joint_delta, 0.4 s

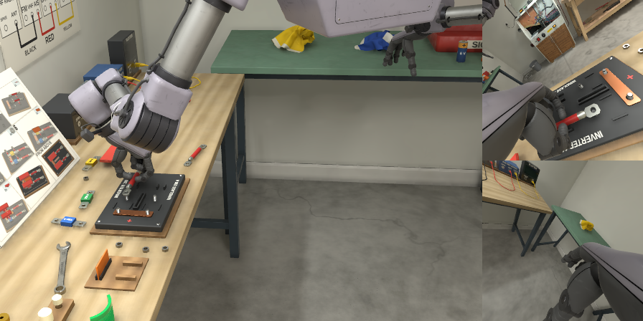R joints -26 60 114 34 -44 31, 408 -474 166, 0 0 -100, 100 0 0, 96, tips 15 -12 123, 26 105 124, 5 106 125, -16 106 122, -40 102 103. L joints -4 32 96 62 -100 -107, 319 388 42, 6 9 -99, 38 92 11, 0, tips 15 -34 109, 22 -55 110, 5 -44 65, -12 -41 58, -27 -39 53. Torso joints 622. Base. Camera -882 643 704, 81 -37 -46, -42 -91 -3

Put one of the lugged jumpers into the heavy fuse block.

R500501500500501500500 L505488486483500487499t501496498i500504498m500500500r500500500l500500500 B500500500
